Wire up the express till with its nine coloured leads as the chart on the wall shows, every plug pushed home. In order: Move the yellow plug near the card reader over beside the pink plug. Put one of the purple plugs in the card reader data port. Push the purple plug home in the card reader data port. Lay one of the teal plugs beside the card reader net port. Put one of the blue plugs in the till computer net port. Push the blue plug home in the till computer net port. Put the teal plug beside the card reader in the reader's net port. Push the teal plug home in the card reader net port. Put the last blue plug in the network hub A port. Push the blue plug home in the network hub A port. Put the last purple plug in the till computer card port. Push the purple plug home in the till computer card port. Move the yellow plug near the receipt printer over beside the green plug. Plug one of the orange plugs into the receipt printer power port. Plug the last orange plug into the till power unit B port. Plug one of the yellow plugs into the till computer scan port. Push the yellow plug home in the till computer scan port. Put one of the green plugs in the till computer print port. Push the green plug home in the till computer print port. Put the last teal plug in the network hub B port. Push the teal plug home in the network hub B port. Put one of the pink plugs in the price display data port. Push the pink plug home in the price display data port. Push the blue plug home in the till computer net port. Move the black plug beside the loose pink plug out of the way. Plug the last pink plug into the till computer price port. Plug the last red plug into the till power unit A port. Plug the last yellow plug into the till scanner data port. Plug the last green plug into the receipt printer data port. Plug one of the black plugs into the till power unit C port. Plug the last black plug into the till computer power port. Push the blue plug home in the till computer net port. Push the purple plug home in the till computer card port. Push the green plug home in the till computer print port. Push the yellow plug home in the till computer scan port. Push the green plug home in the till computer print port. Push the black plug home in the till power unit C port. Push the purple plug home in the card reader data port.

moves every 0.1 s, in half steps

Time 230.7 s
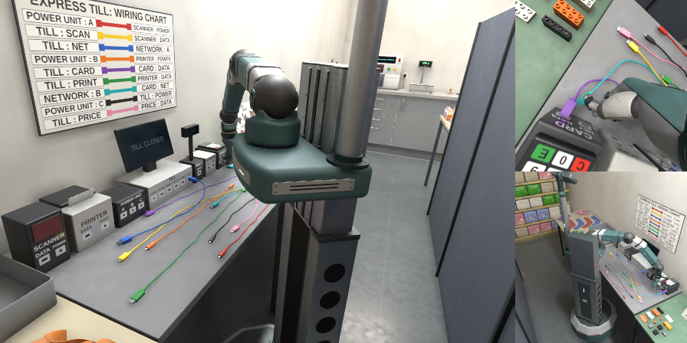C521 R467625604451580535565561454000t552557611i520546620m505537570e490511528

R522490488
R534484479500504500500
R538480472500512500500
R535480468500516500500
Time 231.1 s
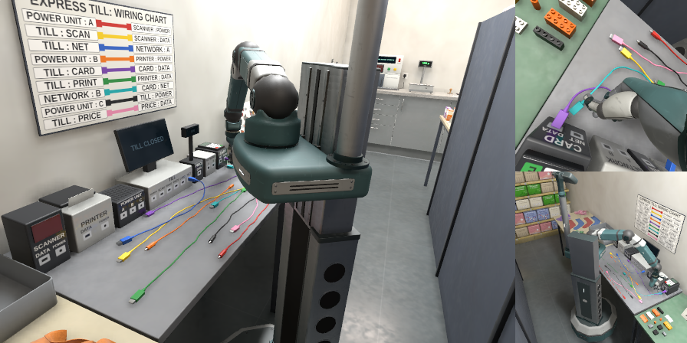C521 R473622600452579537563561452000t552557611i520545620m505537570e493504527

R532482469498516500500
R521488476498512500500
R510496489
R501500498
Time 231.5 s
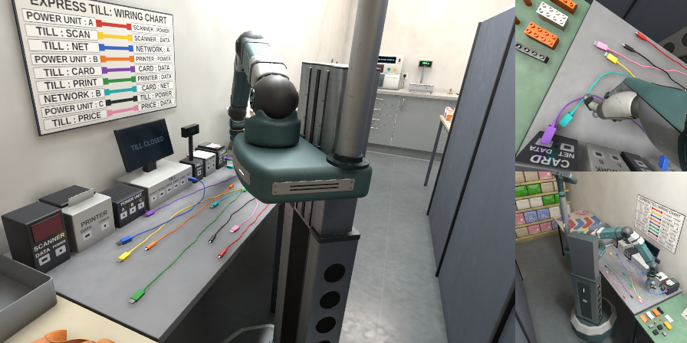C521 R477619595455580541559561447000t552557611i520545620m505537570e495497525

hold
R500500500500500500500
R494504508500494500500
R484510525500480500500
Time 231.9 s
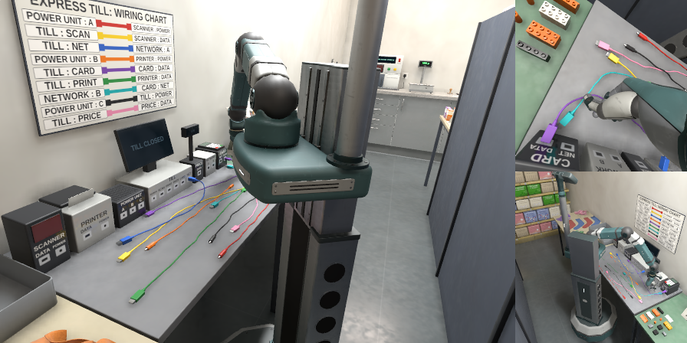C521 R477619596455580540560560447000t552557611i520545620m505537570e495498526

R476516535500474500500
R477520533500476500500
R484522520500484500500
R494526510500492500500
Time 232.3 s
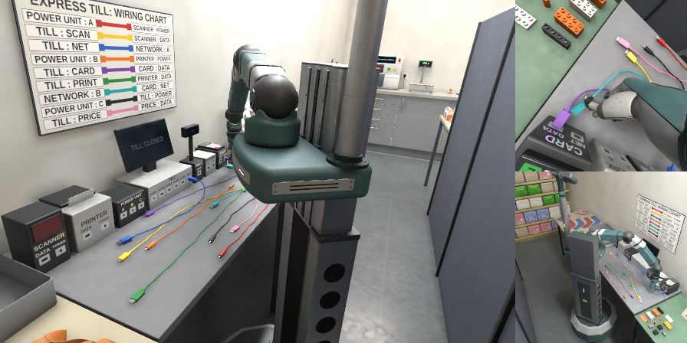C521 R472624602449580531568560458000t552557611i520545620m505537570e493507528

R499528504
R500528502
R500526500
R500526498
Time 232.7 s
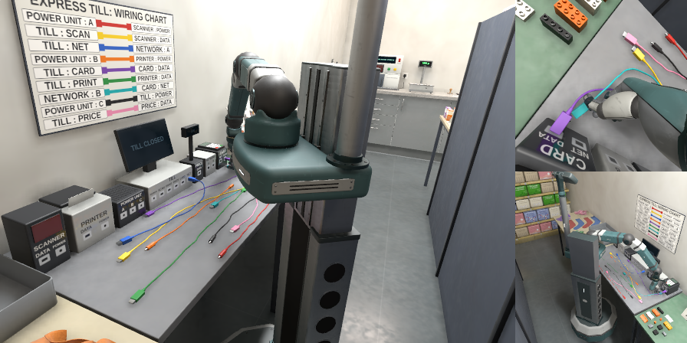C521 R472630602449580531568560459000t552557611i520545620m505537570e493513529

R499522496
R498514490
R496506484
R494502477t500500499
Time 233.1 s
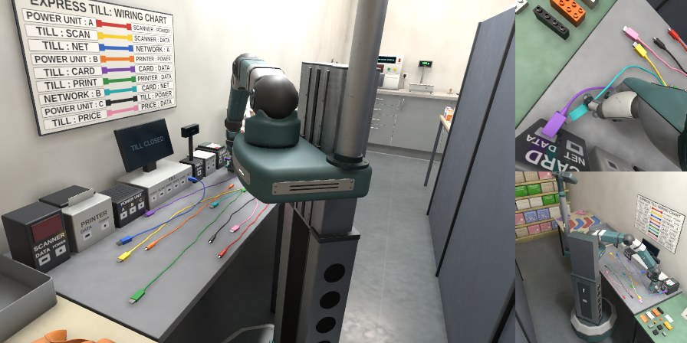C521 R472633600449580531568560459000t553556611i520545620m505537570e492514529

R493502473t499500498
R493500473t500496499
R494500475t500495500
R492498477t499500498
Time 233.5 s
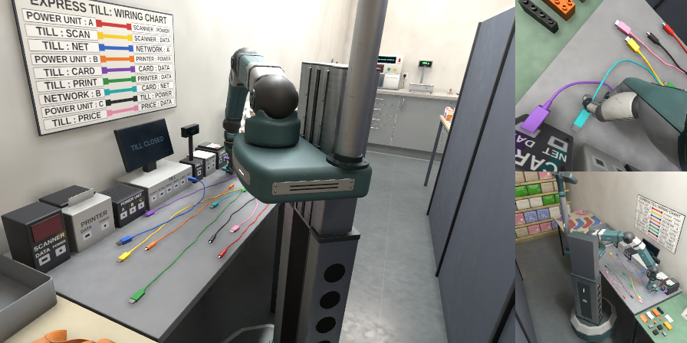C521 R470633594449580531568560459000t553552610i520545620m505537570e491510528

R494490485t499502501
R499474494t499504501
R501464498
R500460500
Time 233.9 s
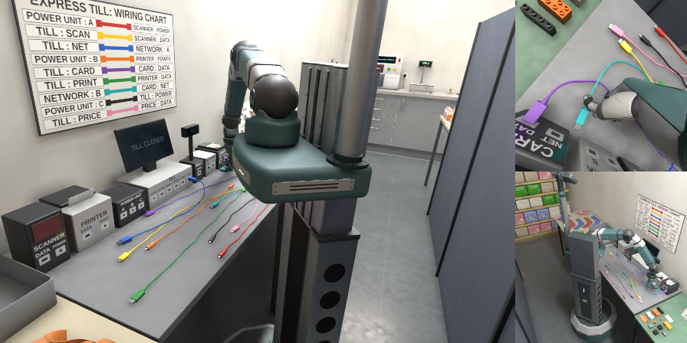C521 R470627593449580531568560459000t552556611i520545620m505537570e491504527

R500468500
hold
hold
R500500500
hold
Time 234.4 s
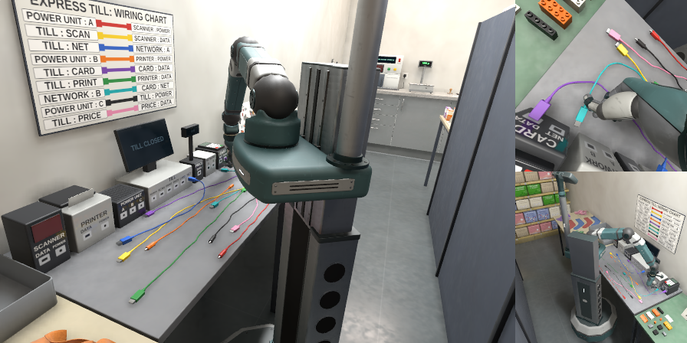C521 R470624593449580531568560459000t552556611i520545620m505537570e491501526

R503494497500504500500
R510484491500512500500
R516476488500518500500
R516476488500518500500
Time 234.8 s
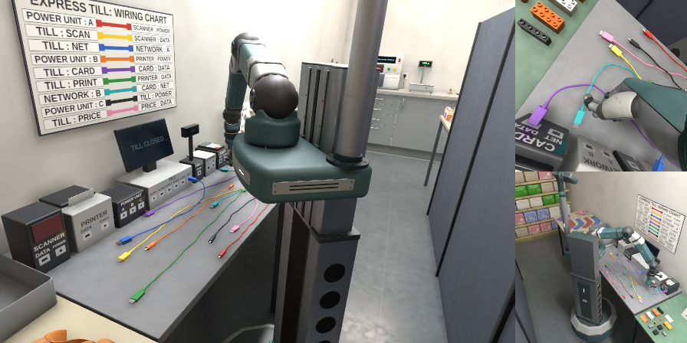C521 R472621592451580535565560453000t552556611i520545620m505537570e492498525

R510482491500514500500
hold
hold
hold
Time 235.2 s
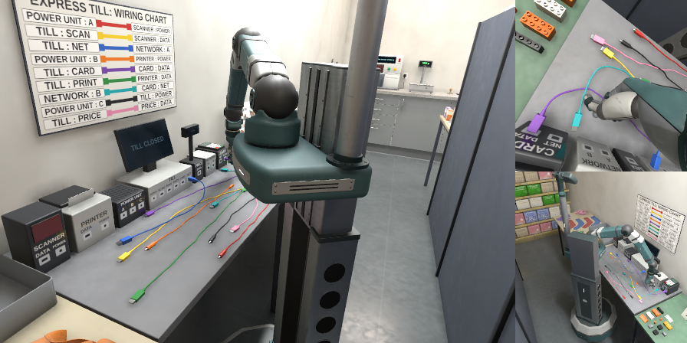C521 R473619591453580538562560450000t552556611i520545620m505537570e492495524

R491512506500486500500
R481526513500470500500
R472536519500460500500
R472538519500458500500
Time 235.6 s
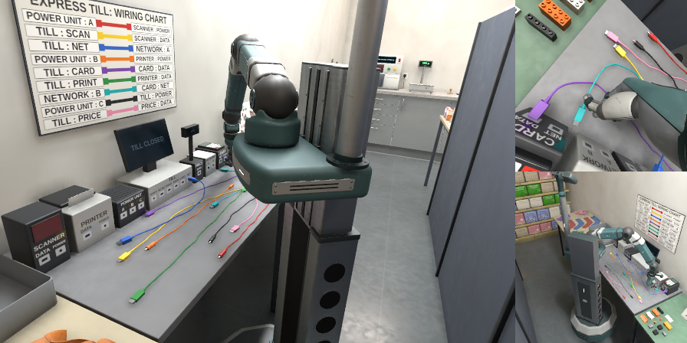C521 R470623592448580531568560459000t552556611i520545620m505537570e491501526

R479536516500468500500
R486532510500480500500
R493528504500490500500
R498522500
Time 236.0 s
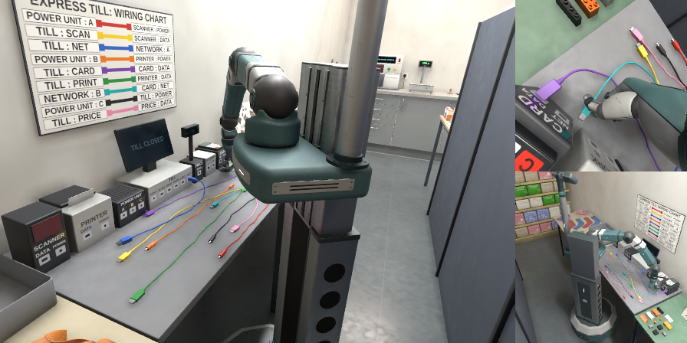C521 R466631595443580518576560474000t552556611i520545620m505537570e489510528

R500512500
Rt499500500
Rt498501497i500499500
Rt499499498
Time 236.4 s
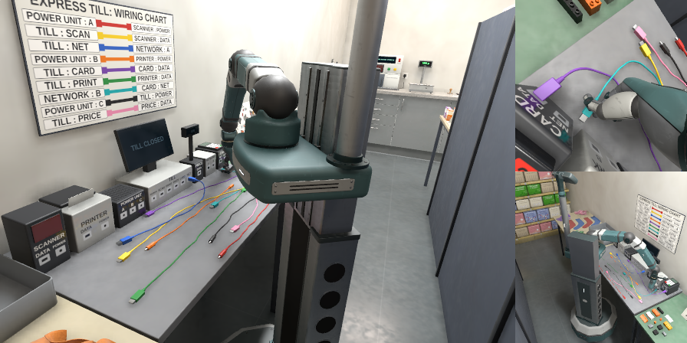C521 R466633595443580519576560474000t552556610i520545619m505537570e489511528

Rt500496501
R500502502t500496501i501500500
R501502506t500499500
Rt500502499i501501500
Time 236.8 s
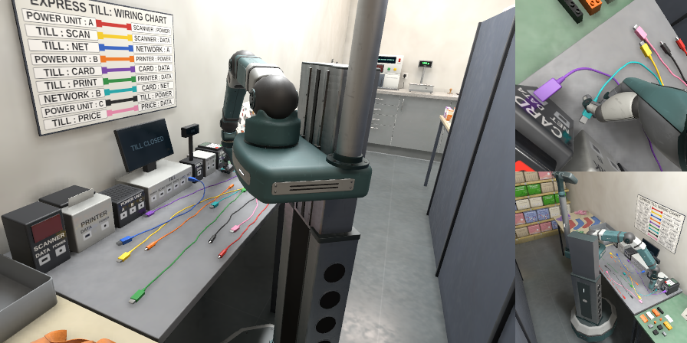C521 R466633595443580519576560474000t553553610i521544619m505537570e489512528

Rt499506498i500502501
Rt499506498
hold
hold
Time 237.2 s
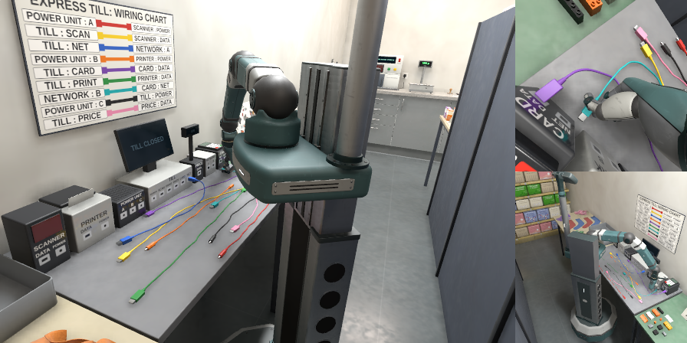C521 R466633596443580519576560474000t553558608i521546620m505537570e489512528

Rt495501501i499499499
Ri499498499
Ri499498498
hold
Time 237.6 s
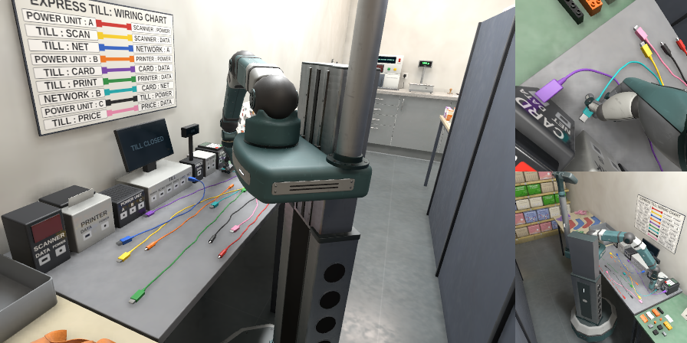C521 R466633596443580519576560474000t550558609i520545619m505537570e490512528

Ri501499499
Ri501500501
Ri501501501
R500502500
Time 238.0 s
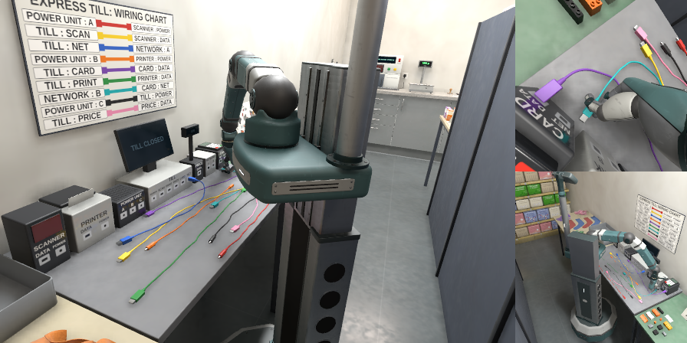C521 R466633595443580519576560474000t551557609i521545619m505537570e489512528

hold
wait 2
R500498500
R500490500
R500478500
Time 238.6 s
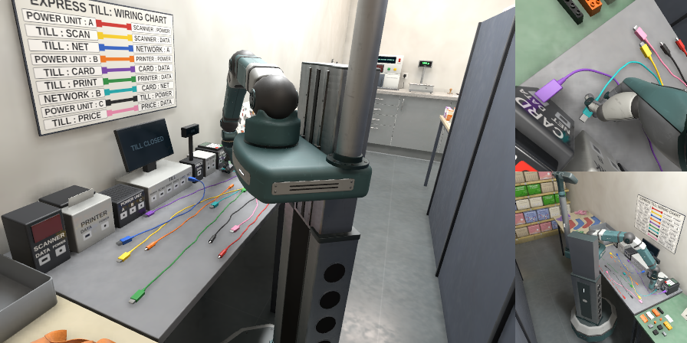C521 R466632595443580519576560474000t551557609i521545619m505537570e490511528

R500472500
R500474500
R500484500
hold
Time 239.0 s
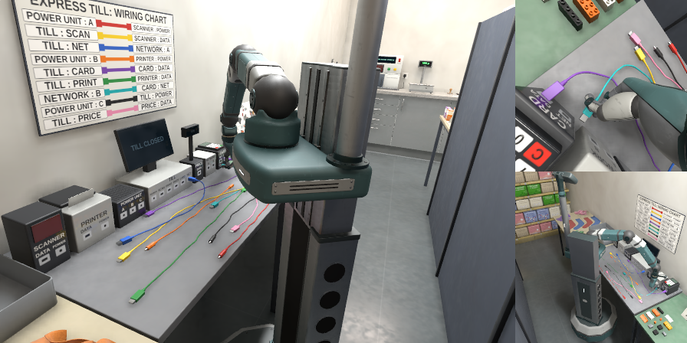C521 R466627595443580519576560474000t551557609i521546620m505537570e490507527

R500498500
hold
hold
hold
